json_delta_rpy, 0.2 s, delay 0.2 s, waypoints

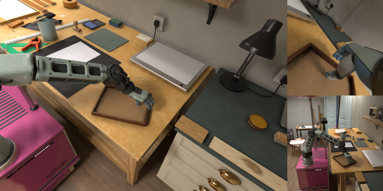R 757 521 937, 23 12 -97, 87 42 26, 47, tips 12 9 105, 18 69 105, 3 69 105, -10 69 103, -23 72 92. Camera 1025 67 1586, -35 57 -75, 79 61 9

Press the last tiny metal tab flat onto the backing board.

{"arm": {"position": {"x": -6.7, "y": -3.4, "z": -12.0}, "rotation": {"roll": 0.0, "pitch": 0.1, "yaw": 0.0}, "grip": 0.59, "thumb": {"thumb_x": 0.1, "thumb_y": 0.1, "thumb_z": 0.0}, "index": {"index_x": 0.0, "index_y": 0.2, "index_z": 0.0}, "middle": {"middle_x": 0.0, "middle_y": 0.2, "middle_z": 0.0}, "ring": {"ring_x": 0.1, "ring_y": -0.7, "ring_z": 0.0}}}
